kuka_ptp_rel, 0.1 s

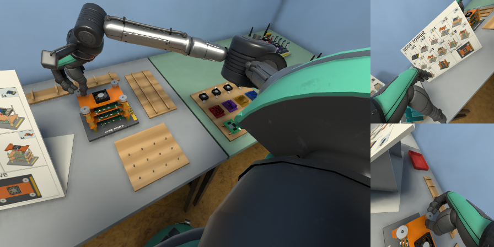R joints 73 48 -65 100 60 -63 24, 580 -143 123, 1 0 -100, 90 43 1, 19, tips 16 29 124, 24 62 125, 7 64 126, -10 42 57, -21 42 51. L joints 59 116 -50 126 115 -48 -17, 383 372 213, 0 0 -100, -88 48 0, 96, tips 15 12 123, 21 -106 124, 4 -106 125, -13 -107 122, -28 -104 102. Torso joints 238. Base. Head -46 46. Camera 111 -57 484, 38 -50 -78, -71 -70 9

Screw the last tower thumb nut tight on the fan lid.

R: PTP_REL {A1 0.09, A2 -0.89, A3 0.98, A4 -3.85, A5 8.05, A6 -0.47, A7 -14.32}
R: GRIP(28.1)
R: SET_thumb({thumb_x -0.1, thumb_y -2.7, thumb_z 0.0})
R: SET_index({index_x 0.1, index_y 4.0, index_z 0.0})
R: SET_middle({middle_x 0.1, middle_y 1.8, middle_z 0.1})
R: SET_ring({ring_x 0.1, ring_y -1.0, ring_z 2.1})
R: SET_little({little_x -0.3, little_y 0.0, little_z 2.1})
